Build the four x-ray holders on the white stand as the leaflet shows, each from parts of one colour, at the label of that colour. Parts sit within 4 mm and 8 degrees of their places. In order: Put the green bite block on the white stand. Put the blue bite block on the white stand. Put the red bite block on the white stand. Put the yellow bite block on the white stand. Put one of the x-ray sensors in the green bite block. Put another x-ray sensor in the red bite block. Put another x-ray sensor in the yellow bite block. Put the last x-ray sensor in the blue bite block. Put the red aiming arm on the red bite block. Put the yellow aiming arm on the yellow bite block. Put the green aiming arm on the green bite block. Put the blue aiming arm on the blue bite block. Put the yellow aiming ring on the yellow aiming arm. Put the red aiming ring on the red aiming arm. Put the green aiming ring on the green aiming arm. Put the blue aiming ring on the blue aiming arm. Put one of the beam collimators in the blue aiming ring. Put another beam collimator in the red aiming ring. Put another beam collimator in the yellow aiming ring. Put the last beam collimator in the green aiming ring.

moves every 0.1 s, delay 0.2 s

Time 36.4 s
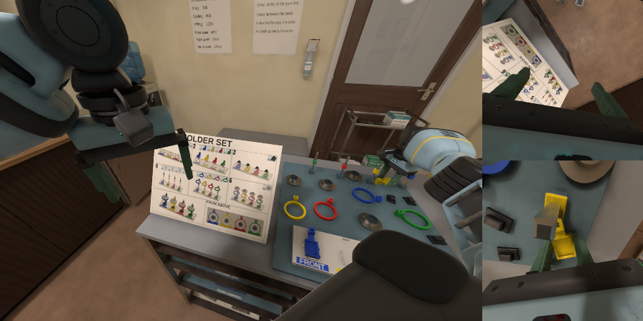C535 R655622376501600500485500599035e616560309 L461553303500600500410500456110e405532261

R500450499
R499451500
R500452500
R500455500
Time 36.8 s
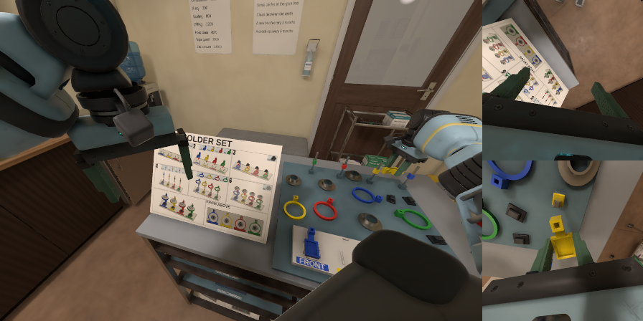C535 R655602376501600500485500599035e619553307 L461553303500600500410500456110e405532261

R500473500
R499492500
hold
hold
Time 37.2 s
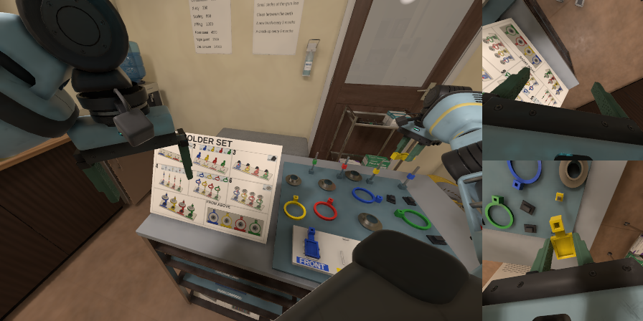C535 R654590376501600500485500599035e617547309 L462553303500600500410500456110e406532261

hold
hold
B496499500
B484497499
B468494498
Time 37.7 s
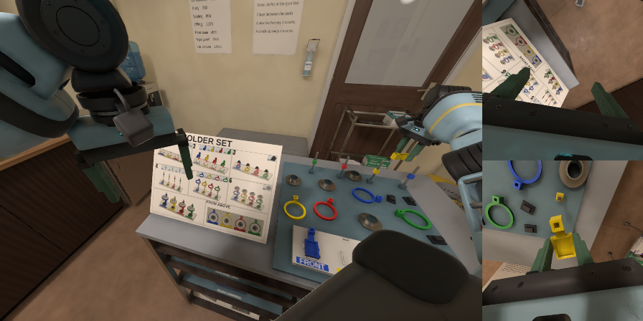C535 R654590376501600500485500599035e617547309 L462553303501600500410501456110e406532261

B457492498
B453491498
B459492498
B471495499
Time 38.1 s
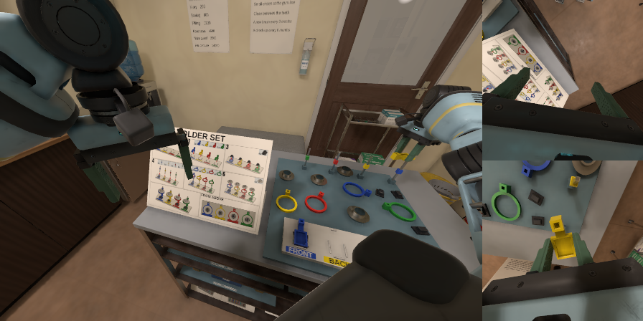C535 R654590376501600500485500599035e618547307 L461553303500600500410500456110e407532259

B488498499
hold
hold
hold
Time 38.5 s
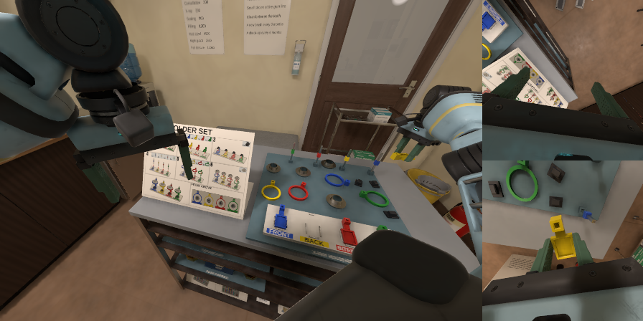C535 R654590376501600501485500599035e616547310 L461553303500600501410500456110e405532262

hold
R502499498
hold
hold
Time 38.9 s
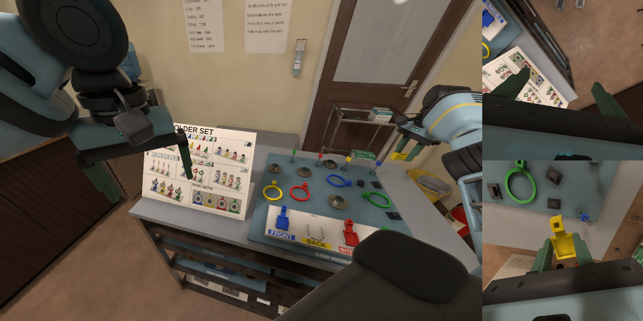C535 R654590376501600500485500599035e616547309 L461553303500600500410500456110e405532261

hold
hold
R493499496500495500500
R486497492500491500500
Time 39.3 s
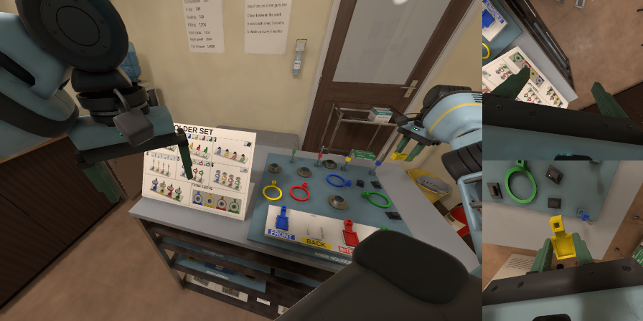C535 R655590376501600500485500599035e616547309 L461553303500600500410500456110e405532261

R482496488500488500500
R475496485500481501500
R469497482500475501500
R465497480499470500500
